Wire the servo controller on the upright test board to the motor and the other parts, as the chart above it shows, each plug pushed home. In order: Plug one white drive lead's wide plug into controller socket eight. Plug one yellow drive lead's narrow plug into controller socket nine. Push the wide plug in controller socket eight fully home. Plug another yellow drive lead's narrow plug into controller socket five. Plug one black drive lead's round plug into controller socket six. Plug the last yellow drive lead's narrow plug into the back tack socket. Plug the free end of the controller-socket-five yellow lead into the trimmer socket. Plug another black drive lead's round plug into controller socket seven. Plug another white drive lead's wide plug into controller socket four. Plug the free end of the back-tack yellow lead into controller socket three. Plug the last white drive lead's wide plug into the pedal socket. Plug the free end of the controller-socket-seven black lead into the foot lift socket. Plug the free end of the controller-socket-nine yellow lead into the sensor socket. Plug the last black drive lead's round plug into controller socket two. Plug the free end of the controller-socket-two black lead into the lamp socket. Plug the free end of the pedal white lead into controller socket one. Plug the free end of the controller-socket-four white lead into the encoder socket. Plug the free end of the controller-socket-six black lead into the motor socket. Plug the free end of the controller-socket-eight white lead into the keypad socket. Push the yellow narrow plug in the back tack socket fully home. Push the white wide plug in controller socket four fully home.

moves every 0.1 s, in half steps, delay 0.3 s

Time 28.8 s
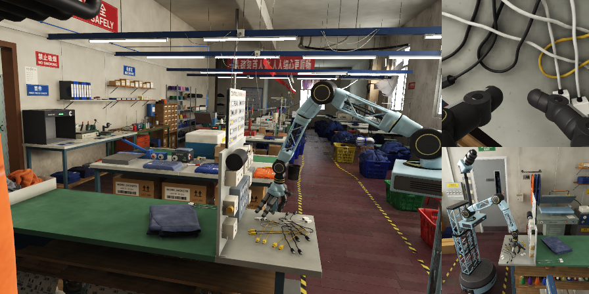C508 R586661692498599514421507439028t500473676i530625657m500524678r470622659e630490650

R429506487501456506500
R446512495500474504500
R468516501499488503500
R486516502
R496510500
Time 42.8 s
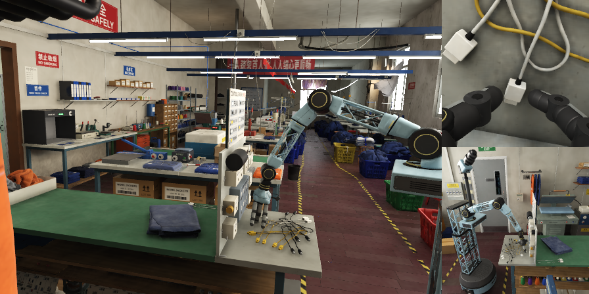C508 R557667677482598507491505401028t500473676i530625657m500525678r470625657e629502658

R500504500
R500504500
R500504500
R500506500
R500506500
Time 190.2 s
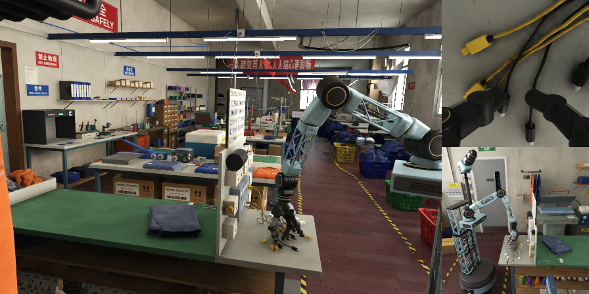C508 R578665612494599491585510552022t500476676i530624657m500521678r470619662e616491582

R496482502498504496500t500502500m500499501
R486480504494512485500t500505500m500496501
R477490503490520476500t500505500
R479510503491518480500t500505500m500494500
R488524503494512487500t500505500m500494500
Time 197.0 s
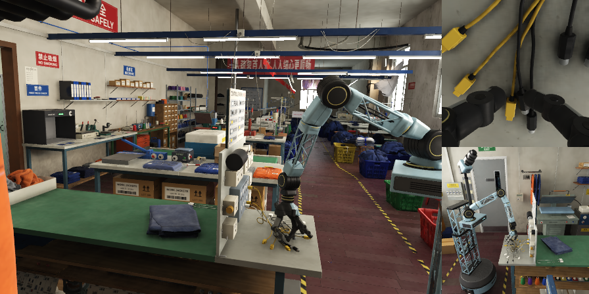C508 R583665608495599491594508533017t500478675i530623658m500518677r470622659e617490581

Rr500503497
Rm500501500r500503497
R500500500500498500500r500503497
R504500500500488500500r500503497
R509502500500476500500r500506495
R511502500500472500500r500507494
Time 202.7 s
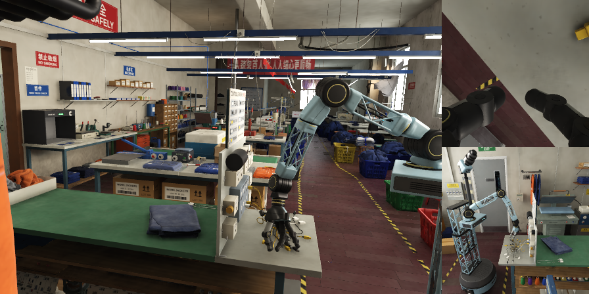C508 R564661577490593465578529555022t500476676i530625657m500522678r470624657e616491584

R500508500e496508502
R500498500i500499501
hold
hold
Ri500502498
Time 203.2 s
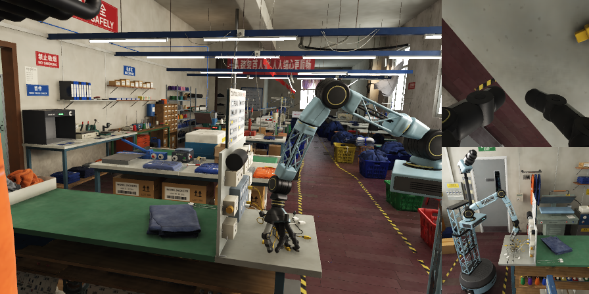C508 R564662577491594467578528555022t500476676i530625657m500522678r470624657e616492582

hold
hold
R498502501498500501500
R493504499
R484504498
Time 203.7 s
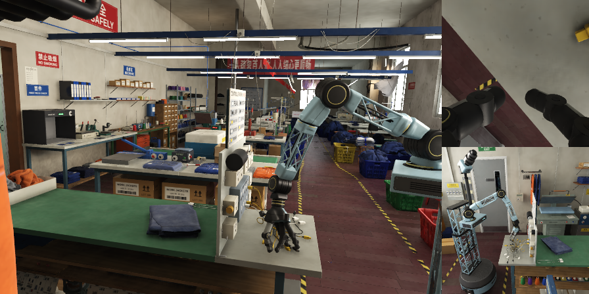C508 R564662577490593466578529555022t500476676i530625657m500522678r470624657e616492583

R474502496
R469500494i500501499
R472498495
R481482497i500500499
R493466499
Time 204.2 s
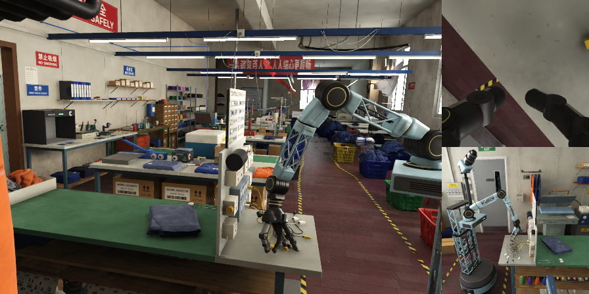C508 R560662576490593466579528555022t500476676i530627655m500522678r470624657e615494581

R498470501i500499500
R500488500i500501499
hold
Ri500503497
Ri500505496
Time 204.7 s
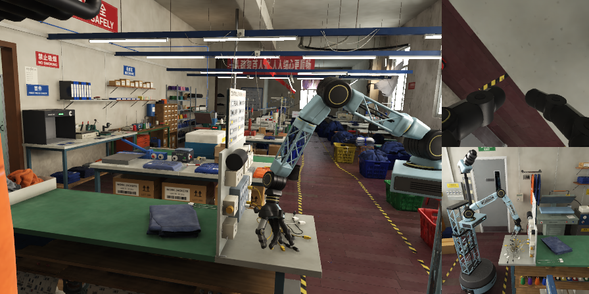C508 R557657576490593465578529555022t500476676i530621660m500522678r470624657e616491580

hold
R506500504
R515498513504500498500i500501499
R527494527508500499500
R540490541510502498500
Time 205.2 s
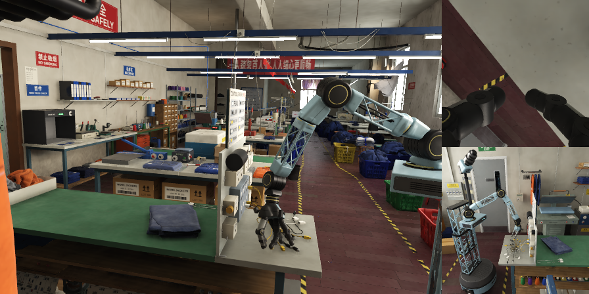C508 R558658576490593465578529555022t500476676i530625657m500522678r470624657e616491581

R548490551512502497500
R553490556514502496500e514476492
R551498552514502496500e511482491
R547504547514502496500e507490495
R542514547512502497500e501498497
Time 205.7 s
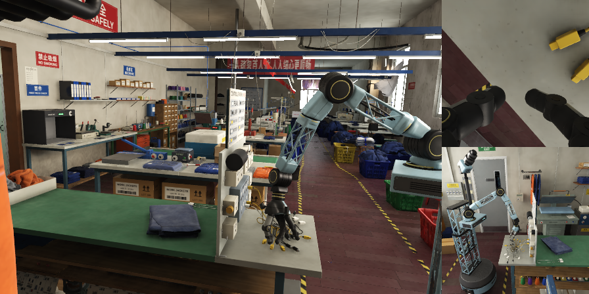C508 R568656588491596474580522556022t500476676i530625657m500522678r470624657e619485581

R543518542512500497500e497504503
R542520541512500497500e496506506
R540520541512500497500
R536522537509502496500
R530524528507502497500
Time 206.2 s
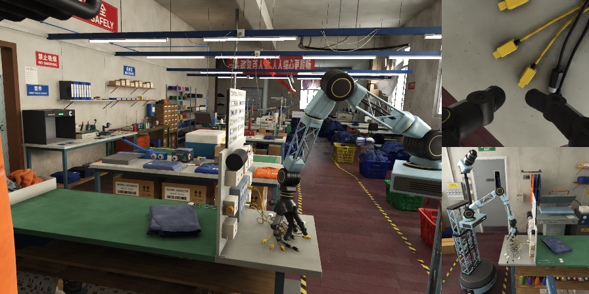C508 R580659600493599485580515558022t500476676i530625657m500522678r470624657e620484583

R520522520506500499500
R511518510
R504510505502500499500
hold
hold
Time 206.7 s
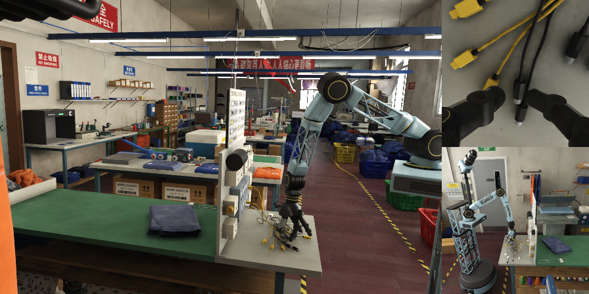C508 R587665607494599491581510558022t500476676i530625657m500522678r470624657e618486586

hold
hold
hold
R502502499
R503502503
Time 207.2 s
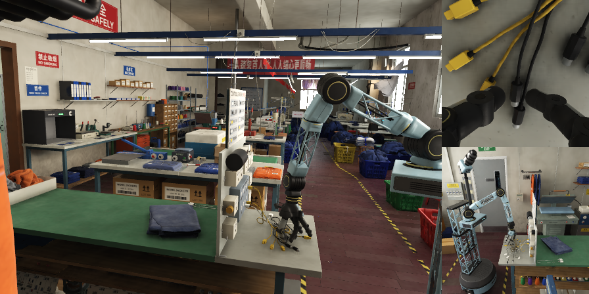C508 R587665607495599491581510558022t500476676i530625657m500522678r470624657e618487586

R507502506
R507504506
R506508504
R503510503
R501510502500498500500
R501510502
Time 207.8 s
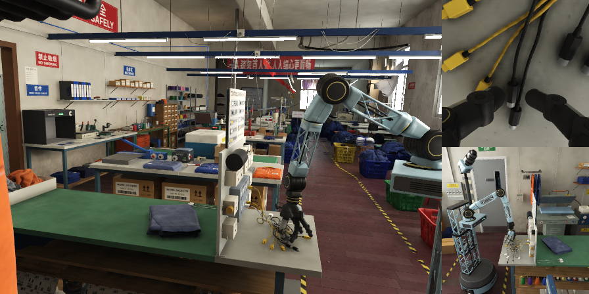C508 R588666608495599491581510558022t500476676i530625657m500522678r470624657e617488588

R500512500
R497508499
R494504496
R493500494
R490500493
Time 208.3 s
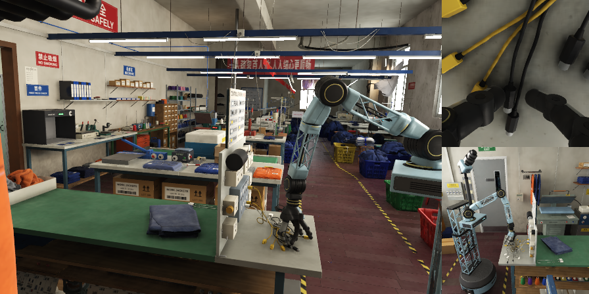C508 R588669608495599491581509559022t500476676i530625657m500522678r470624657e616490589

hold
hold
R501502502
R503504503
R503506501
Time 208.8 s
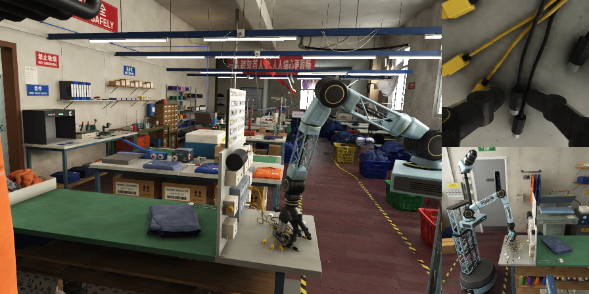C508 R586669607495599491581509559022t500476676i530625657m500522678r470624657e616491587

R500506500
R500500500
Rm500502502
R500500500
hold
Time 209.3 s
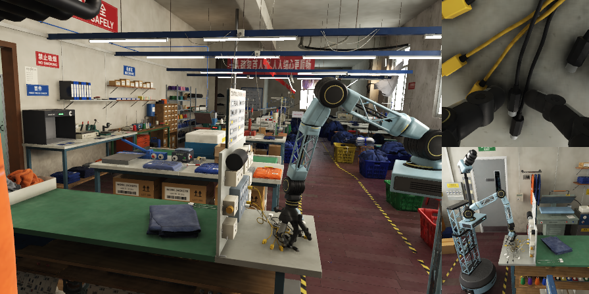C508 R587670607495599491581509558021t500476676i530625657m500520677r470624657e616491588

Rm500503501
hold
hold
R500506500m500503501
R500512500t500502500m500500501
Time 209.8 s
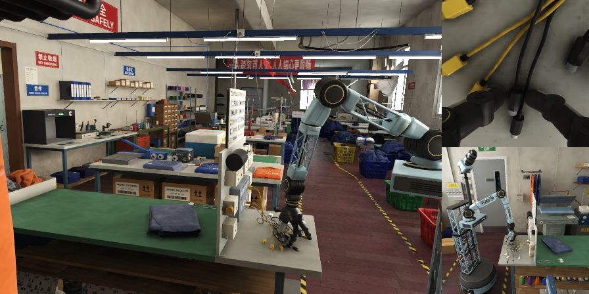C508 R587670607495599491581509558021t500476676i530625657m500520678r470624657e616491588

Rt500505500m500496501
Rt500505500m500497501
Rt500505500m500497501
Rt500505500m500498501
Rt500500499m500502502
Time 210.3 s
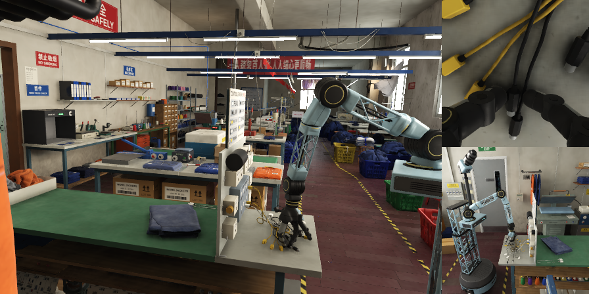C508 R587670607495600491581509558014t500480676i530625657m500517677r470624657e616491588

Rt500505498i500498502m500496499r500498502
Rt500510496i500494505m500488496r500494505
Rt500514495i500493506m500483494r500493506
Ri500493506r500492506
R499504498t500512495i500492506r500492506
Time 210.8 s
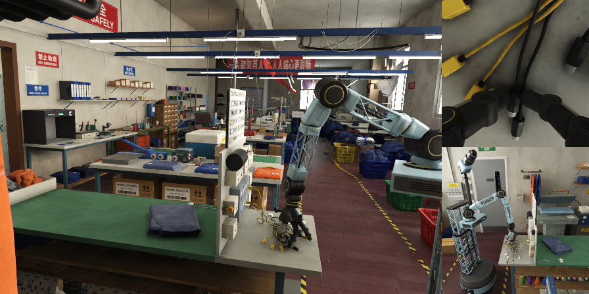C508 R587670607495600491581509558011t500482676i530624658m500516676r470623658e616491588

R499496498i500492506r500492506
R499486498i500492506r500492505
R499474498i500492505r500492505
R500466500i500492505m500483493r500492505
R498460501r500492505
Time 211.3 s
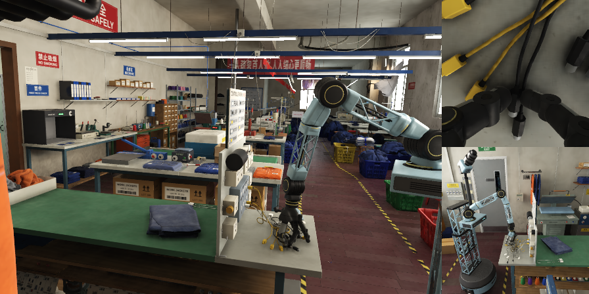C508 R587669607495599491581509559008t500483675i530613667m500515677r470610668e616490587

R500458500i500494504r500492504
R502472499
Ri500496502r500496502
Ri500500499r500497501
Ri500501499r500497501
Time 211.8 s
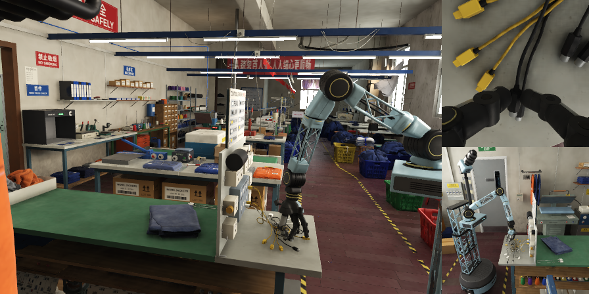C508 R587660607495599491581510558008t500483675i530603673m500515677r470598675e620483584

Ri500498501
Ri500495502
hold
hold
R501500502i500497501
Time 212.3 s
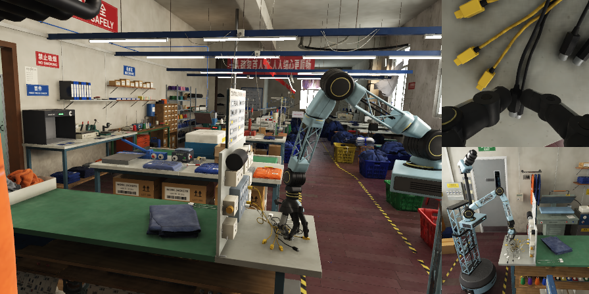C508 R587660607495599491581510559008t500483675i530599674m500515677r470594676e620483584

hold
hold
hold
R493498490500502496500
R485496480500504491500
R477494467501504487500
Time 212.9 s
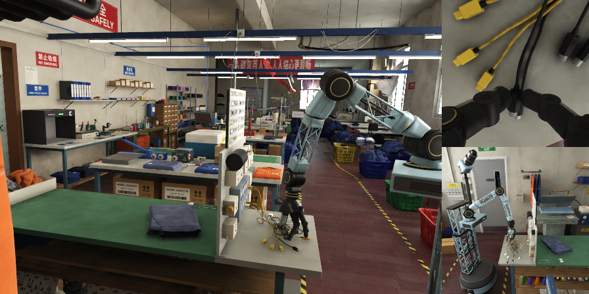C508 R587660607495599491581510558008t500483675i530595676m500515677r470594676e620483584

R472492460501506482500
R476492465502506484500
R482494475501504488500
R490496487
R498500496499500498500
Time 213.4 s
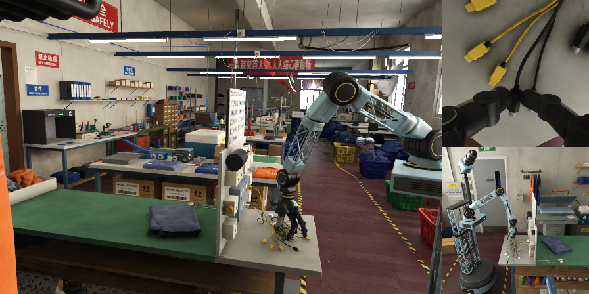C508 R582658600506599491584500555008t500483675i530594676m500515677r470594676e620490565

hold
R500500500
hold
R496502502499500498500t500517493i500502500m500476489r500502499
R489512505498500496500t500521490i500501500m500470484r500501500
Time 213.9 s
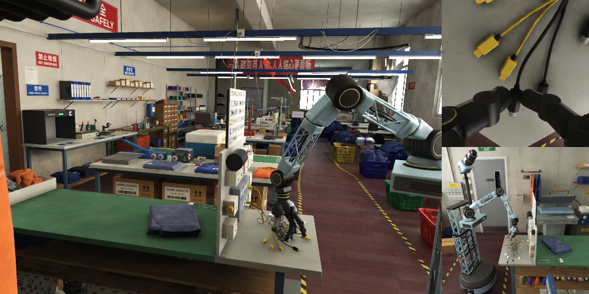C508 R580658598509599491584497554008t500484675i530594676m500515677r470594676e620491562

R484522507498500495500t500521490m500469484
R484528507497500493500t500521490i500499500
R485528506498500495500r500499500
R492524506e488532497
R499518503e494520496
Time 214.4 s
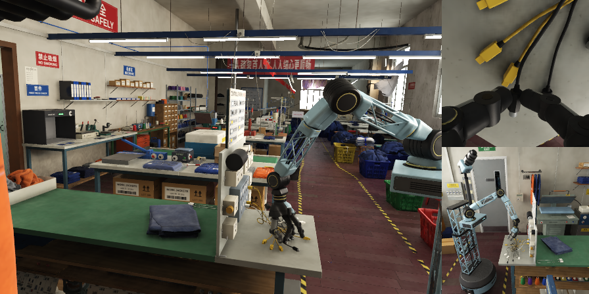C508 R577662599513599490584494554007t500484675i530595676m500515677r470596676e617498563

R502512499e497510499
R500506500t500512495m500482492e499502503
R498504501t500501500m500498500e498502501
R500506500t500499500m500501500e498504501
R502508499e497506503
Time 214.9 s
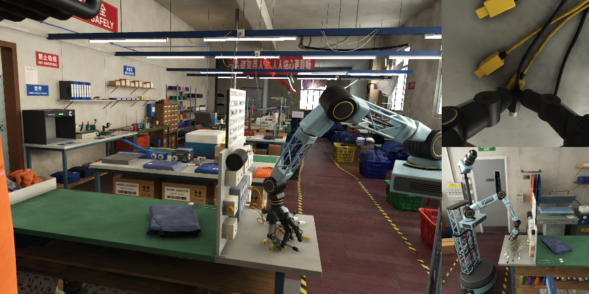C508 R576666599514598490584493554008t500484675i530595676m500515677r470595676e615503563

R501510502t500499500
hold
hold
R502500499t500502499i500529481m500497499r500530481
Rt500511496i500525485m500484494r500525485
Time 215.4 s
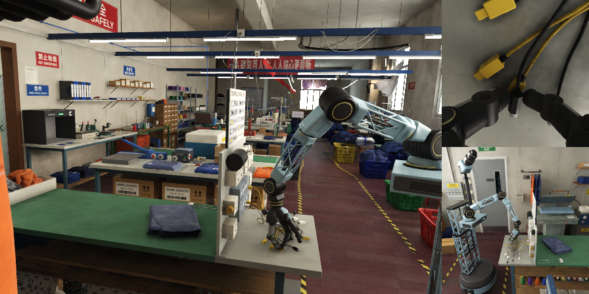C508 R576668599514598490584493554013t500482676i530595676m500518678r470595676e615504563

Rt500519492i500512493m500473488r500511493
R500500500t500522490i500492505m500468484r500492505
Ri500492506r500492505
Ri500492505r500492505
Ri500492505r500492505
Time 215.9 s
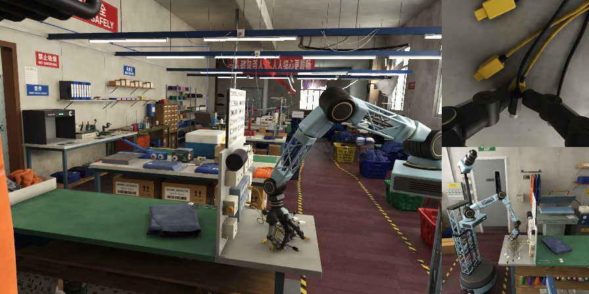C508 R576668599514598490584494554010t500483675i530616664m500516677r470615664e615504563

R500494500i500492505r500493504
R500488500i500492505r500493504
R500476500i500493504r500493504
R500470500
R501476502i500498501r500495503
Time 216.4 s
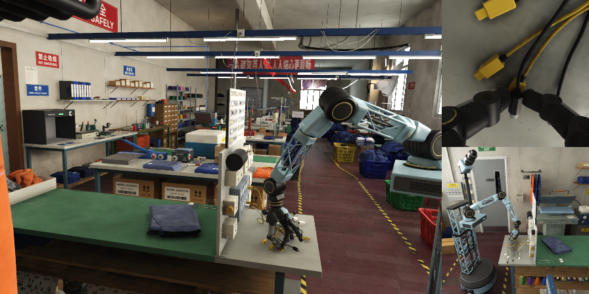C508 R576667599514598490584494554009t500484675i530602673m500516677r470602672e615503563

hold
hold
hold
R500490500
R500476500
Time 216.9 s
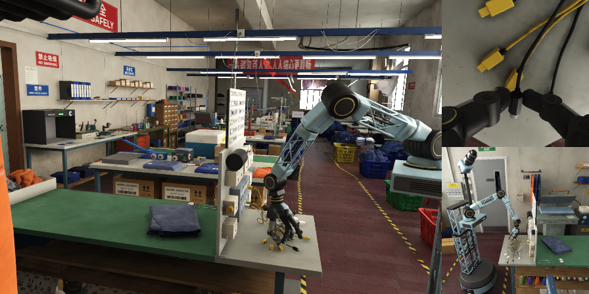C508 R576663599514598490584494554009t500484675i530598676m500516677r470595676e616499563

R500458500
R502444499
R502434499
R500432500499496498500
R497442503499482498500
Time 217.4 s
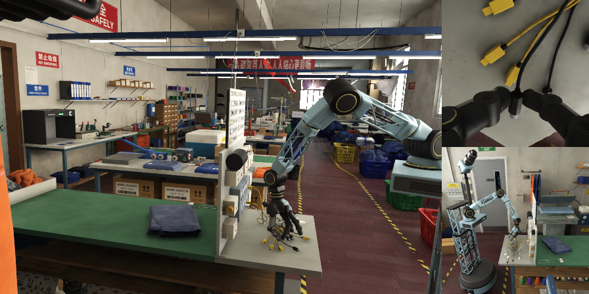C508 R576656599514598490584494554009t500484675i530598676m500516677r470595676e618496563

R497458508499466498500e515478494
R493474514500448500500
R491488515500432500500
R490494517499422498500
R489498520499420498500
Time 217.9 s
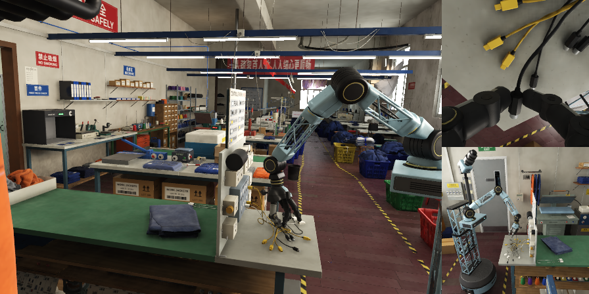C508 R576641601516598493569494572009t500484675i530598676m500516677r470595676e624484561

R489498520497420499500
R490496517497420499500
R493496518499420498500
R493498518500420500500
R493498518500420500500
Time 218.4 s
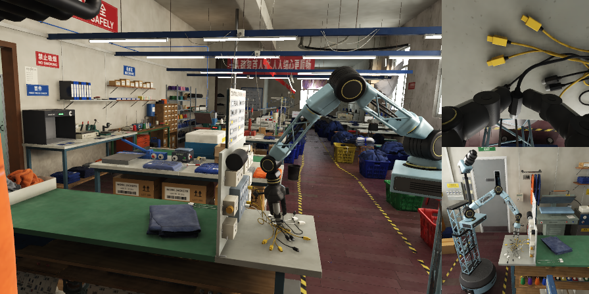C508 R573640606519598503509495599009t500484675i530598676m500516677r470595676e624483565

R493496518501420497500e504486509
R493496518501420497500e505486511
R492496517501420497500
R494496520502420499500
R494496522502422499500
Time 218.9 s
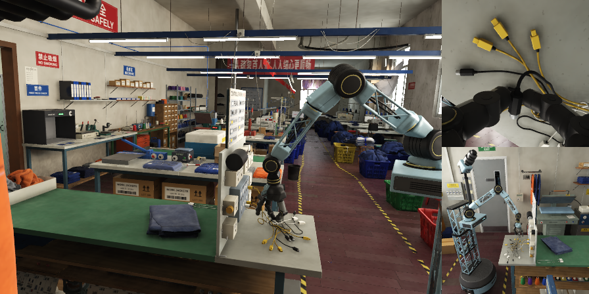C508 R570640611512598516432496573009t500484675i530598676m500516677r470595677e625479571

R495496519502420499500
R495498519501420497500
R494496520502420499500
R493496523502420499500
R488496523500420500500
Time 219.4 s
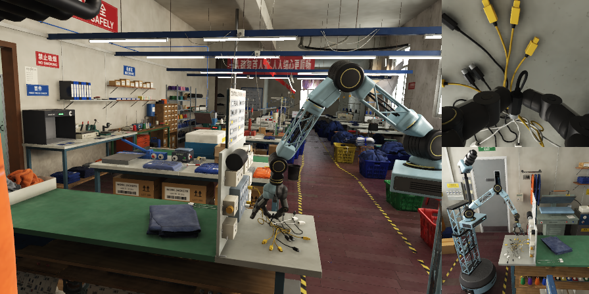C508 R568639617499598522400498507009t500484675i530598676m500516677r470595677e627473580

R484496524500422500500
R477498527502422499500
R471498528503422501500
R466496528501426502500
R467496530501432502500
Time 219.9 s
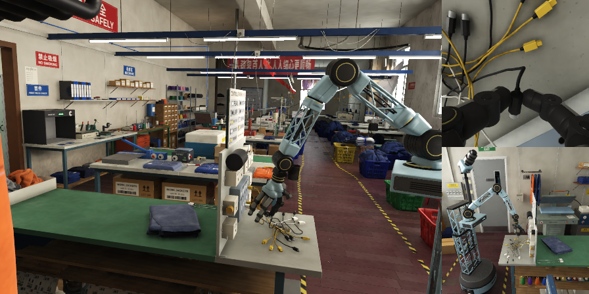C508 R565638622486597518418499443009t500484675i530598676m500516677r470595677e628469594

R463496529500440500500
R457496526500444500500
R451500523499458503500
R454508520499476503500
R462518512498490501500
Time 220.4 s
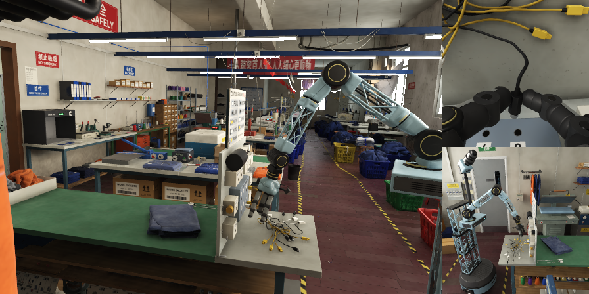C508 R553637629478597507474501403009t500484675i530598676m500516677r470595677e631472625

R470526507
R480526504
R488518503
R496510500
hold
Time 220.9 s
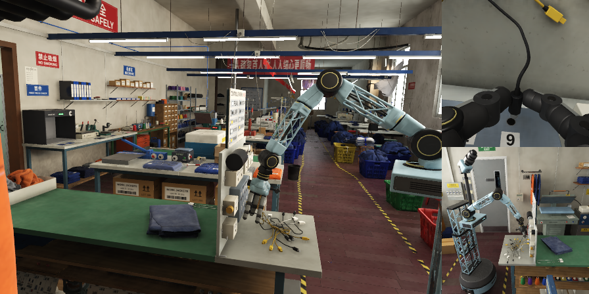C508 R544642633477597503485500401009t500484675i530598676m500516677r470595677e628481634

R500500500
hold
hold
R498498501
R496498502
R495498502
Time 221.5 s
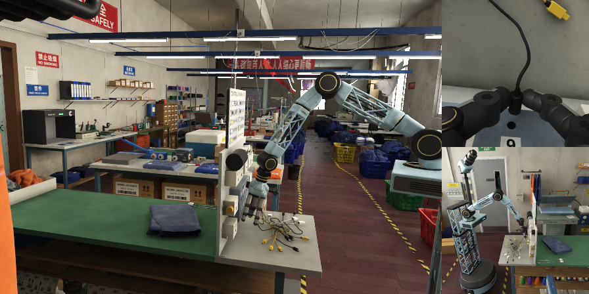C508 R543644633476597503485500401009t500484675i530598676m500516677r470595677e627482634

R493498503
R491498504
R491498504
R490498502502500499500
R490500502
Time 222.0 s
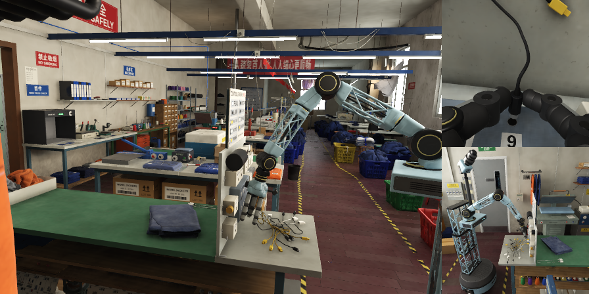C508 R541643633476597503485500401009t500484675i530598676m500516677r470595677e627483635

R492500501
R493500503
R493500503
R492500501
R492498501
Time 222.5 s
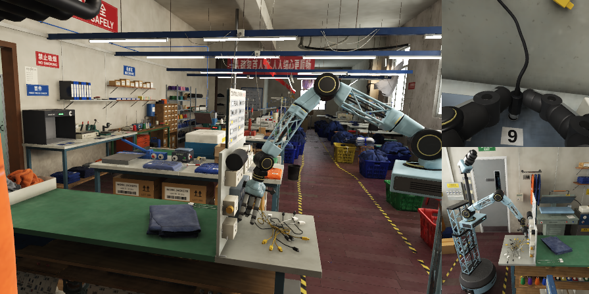C508 R539643634477597504485501401009t500484675i530598676m500516677r470595677e626484635

R490498502
R490498502
R490500502
R500500500
hold
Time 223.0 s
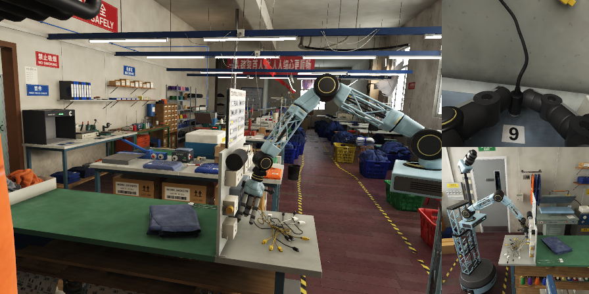C508 R538643634477597504485501401009t500484675i530598676m500516677r470595677e626485635

hold
hold
hold
hold
R496498502
R494496501
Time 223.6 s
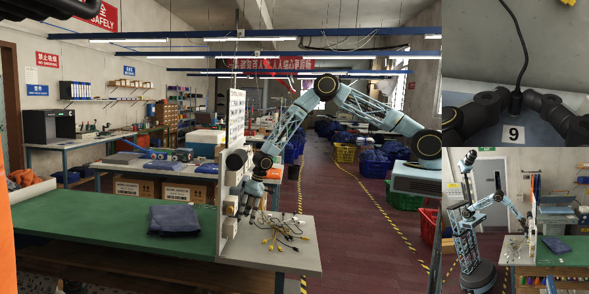C508 R538643634477597504485501401009t500484675i530598676m500516677r470595677e626485635

R492496501
R492496501
R494496501
R497498499t500516493i500499500m500475489
Rt500505498m500491497
Rt500499500i500501500m500500501
Ri500501500m500501500
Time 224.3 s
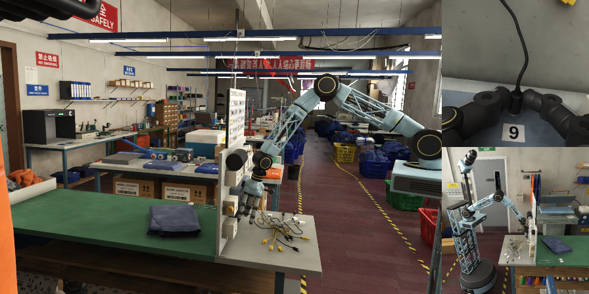C508 R538643634477597504485501401009t500484675i530598676m500516677r470595677e626485636

hold
Rt500500499m500500499
Rt500497499m500502499
Rt500493500i500509495m500505500r500510495
Rt500492500i500515491m500506500r500517491
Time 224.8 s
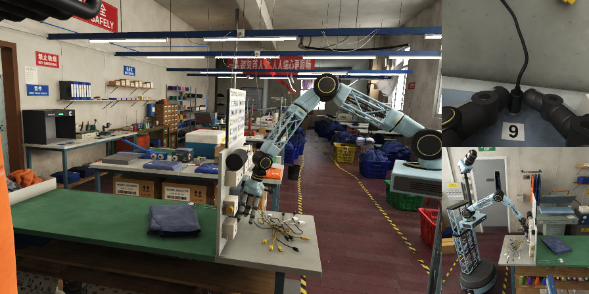C508 R538643634477597504485501401014t500482675i530598676m500519678r470595677e626485635

Rt500495501i500519487m500503501r500521487
R503500501i500517488r500518487
R511500495499498503500i500512491r500517487
R519500489501498506500i500507494r500517487
R521500489500498511500i500503497r500517486
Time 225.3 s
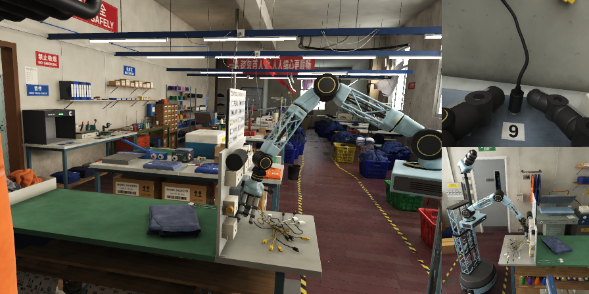C508 R538643635477597504485501401026t500475675i530611667m500524678r470606671e626485635

R518502496501498513500i500502498r500506495
R511502504i500505496r500501499
hold
Ri500502498
hold
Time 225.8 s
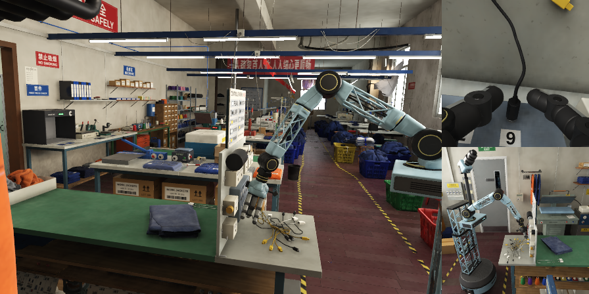C508 R542643633470595505486500401026t500474676i530621660m500524678r470627655e627481630

hold
R499500498
R498502496t500502500m500498500
Rt500505500m500495500
Rm500495500
Rt500505500m500495500
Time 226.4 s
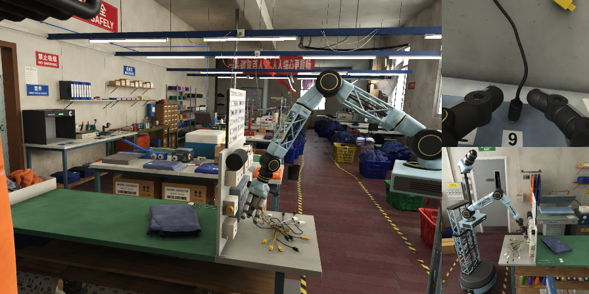C508 R542643633470595505486500401026t500474676i530624657m500524678r470625656e627481630

Rt500505500m500495500
Rt500505500m500495500
Rt500505500m500495500
Rt500505500m500495500
Rt500505500m500495500
